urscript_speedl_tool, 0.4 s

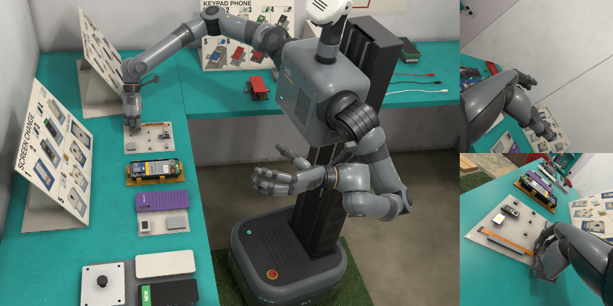R -265 1159 1369, 0 100 4, 3 4 -100, 0, tips 17 35 108, 25 56 109, 6 44 67, -13 41 60. L 155 784 825, -86 -10 50, 50 1 87, 96, tips 17 13 122, 29 -106 123, 6 -107 125, -18 -107 121. Base. Camera 1164, 5 68 73, 100 -7 0

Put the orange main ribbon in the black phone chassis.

speedl(in_tool([0.006, 0.032, -0.096, 0.00, 0.00, 0.00]), a=5) # right
rq_move(255) # right
set_thumb([0.000, 0.000, 0.000]) # right
set_index([0.000, 0.000, 0.000]) # right
set_middle([0.000, 0.000, 0.000]) # right
set_ring([0.000, 0.000, 0.000]) # right
speedl(in_tool([0.000, 0.000, 0.000, 0.00, 0.00, 0.00]), a=5) # left
rq_move(0) # left
set_thumb([0.000, 0.000, 0.000]) # left
set_index([0.000, 0.000, 0.000]) # left
set_middle([0.000, 0.000, 0.000]) # left
set_ring([0.000, 0.000, 0.000]) # left
set_base([0.000, 0.000, 0.000])
